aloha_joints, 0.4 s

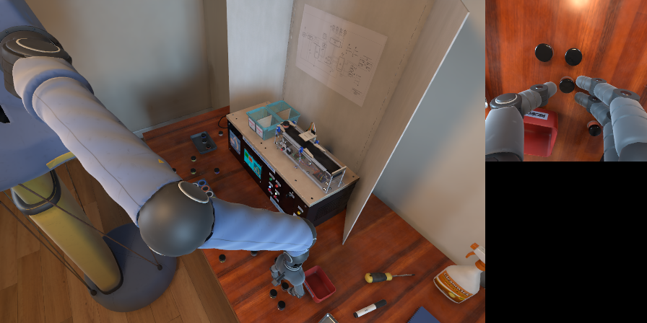R joints 66 83 -110 82 -45 2 0, 462 -849 41, 0 0 -100, 0 100 0, 30, tips 0 -27 176, 15 26 178, -15 26 178. Torso joints 899. Base. Camera 91 -1060 1077, 43 56 -71, 80 -60 1
[1.144, 1.456, -1.924, 1.434, -0.788, 0.042, 0.004, 0.20, 0.000, -0.027, 0.176, 0.015, 0.026, 0.178, -0.015, 0.026, 0.178, 0.899, 0.000, 0.000, 0.000]

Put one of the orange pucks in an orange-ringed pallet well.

[1.125, 1.444, -1.928, 1.422, -0.763, 0.045, 0.008, 0.20, 0.000, -0.026, 0.176, 0.015, 0.026, 0.178, -0.015, 0.026, 0.178, 0.899, 0.000, 0.000, 0.000]
